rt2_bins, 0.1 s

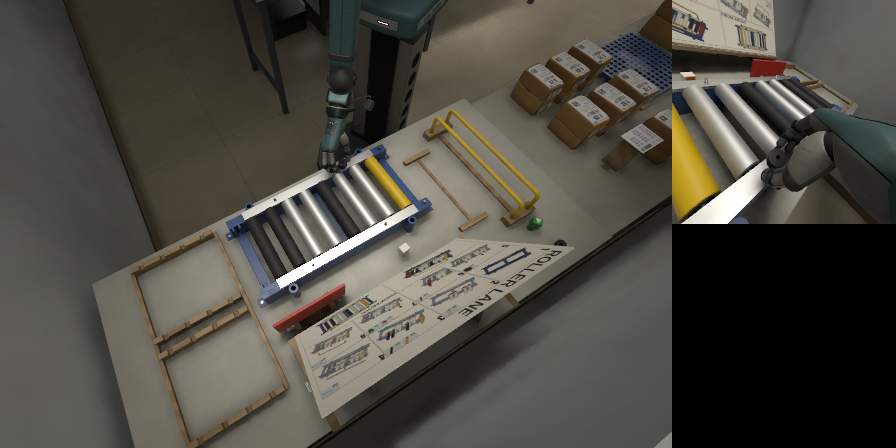R 553 229 82, 3 33 -95, 100 -2 2, 38, tips 20 20 125, 22 72 125, 6 75 123. Base. Camera 1039 593 902, -34 -28 -90, -59 81 -3

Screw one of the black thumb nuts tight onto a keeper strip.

0 128 128 128 113 127 147 146 128 128 128 128 128 128 127 126 130 128 128 128
